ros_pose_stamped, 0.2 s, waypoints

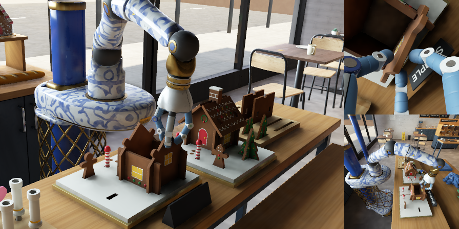R 567 -246 156, -10 0 -99, 99 2 -10, 25, tips 0 -21 147, 18 10 147, -18 10 146. Base. Camera 1173 -1031 573, -58 75 -33, 78 62 6
pose: {position: {x: 0.5667, y: -0.2459, z: 0.1558}, orientation: {x: -0.701, y: -0.712, z: 0.036, w: 0.037}}
gripper: {position: 0.0248}
thumb: {thumb_x: 0.0000, thumb_y: -0.0205, thumb_z: 0.1467}
index: {index_x: 0.0175, index_y: 0.0101, index_z: 0.1467}
middle: {middle_x: -0.0179, middle_y: 0.0099, middle_z: 0.1464}
base: {forward: 0.0000, left: 0.0000, turn_left: 0.000}

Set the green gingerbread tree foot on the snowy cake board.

pose: {position: {x: 0.5667, y: -0.2459, z: 0.1557}, orientation: {x: -0.701, y: -0.712, z: 0.036, w: 0.037}}
gripper: {position: 0.0240}
thumb: {thumb_x: 0.0000, thumb_y: -0.0204, thumb_z: 0.1465}
index: {index_x: 0.0173, index_y: 0.0100, index_z: 0.1462}
middle: {middle_x: -0.0171, middle_y: 0.0100, middle_z: 0.1464}
base: {forward: 0.0000, left: 0.0001, turn_left: 0.000}
